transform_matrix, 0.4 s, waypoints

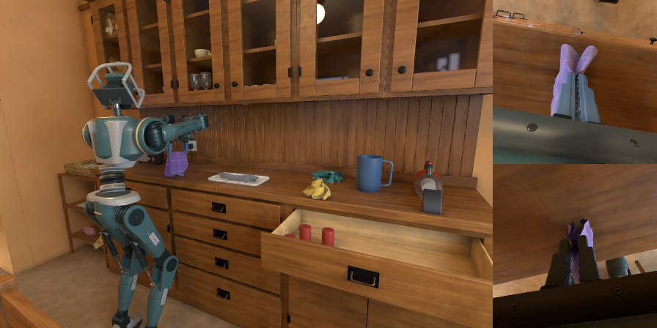R 489 -9 337, -8 0 -100, -5 -100 0, 10. L 355 -1 348, -8 0 -100, 6 100 0, 2. Base. Camera -851 -1266 599, 85 50 -20, 50 -87 -3
right matrix: 0.995 -0.047 -0.083 0.489 -0.047 -0.999 0.003 -0.009 -0.083 0.001 -0.997 0.337; gripper: 0.010
left matrix: -0.995 0.062 -0.083 0.355 0.062 0.998 0.000 -0.001 0.083 -0.005 -0.997 0.348; gripper: 0.002
base: 0.000 0.000 0.000

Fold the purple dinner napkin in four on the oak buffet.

right matrix: 0.963 -0.048 -0.264 0.479 -0.045 -0.999 0.020 -0.009 -0.265 -0.007 -0.964 0.330; gripper: 0.001
left matrix: -0.964 0.061 -0.258 0.349 0.060 0.998 0.012 -0.001 0.259 -0.004 -0.966 0.364; gripper: 0.000
